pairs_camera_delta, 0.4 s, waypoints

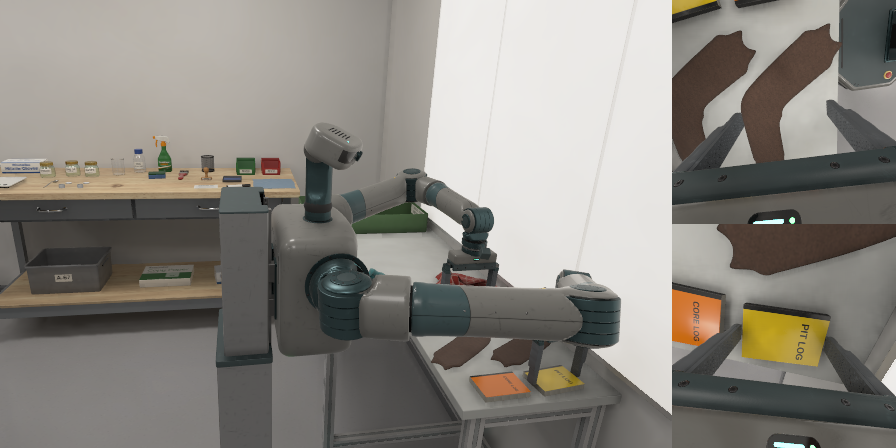R 575 396 1212, -4 95 31, 96 -5 28, 128. L 380 235 1352, -4 95 31, -98 3 -21, 128. Base. Camera 1536, 4 -95 -31

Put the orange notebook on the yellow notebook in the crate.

R: position x=-1 y=+8 z=+2 rotation rx=+0.0 ry=+0.0 rz=-0.1 | base forward=+0 left=+0 turn_left=+0.0
